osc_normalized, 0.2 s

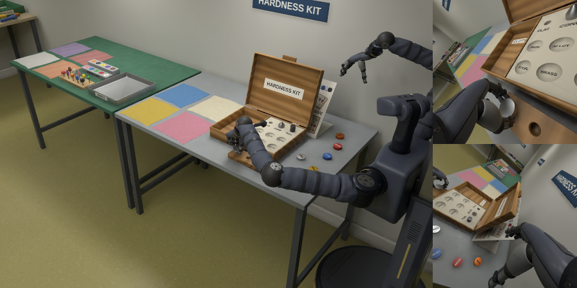R 408 -229 360, 0 0 -100, 100 0 0, 96, tips 15 -12 123, 21 106 124, 4 106 125, -13 107 122, -28 104 102. L 689 239 50, 0 0 -100, -91 42 0, 36, tips 15 -20 124, 24 -71 125, 6 -71 125, -10 -41 58, -21 -40 52. Base. Camera -400 1415 1123, 61 -58 -55, -69 -72 -1

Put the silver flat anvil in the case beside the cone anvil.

[0.000, 0.000, 0.000, 0.000, 0.000, 0.000, -1.00, 0.000, 0.000, 0.000, 0.000, 0.000, 0.000, 0.000, 0.000, 0.000, 0.000, 0.000, 0.000, 0.000, 0.000, 0.000, 0.003, 0.001, 0.119, 0.000, 0.000, 0.000, 0.56, -0.002, -0.010, 0.001, 0.000, 0.000, 0.000, 0.001, 0.006, 0.001, -0.006, -0.004, -0.003, -0.002, -0.006, -0.005, 0.000, 0.000, 0.000]
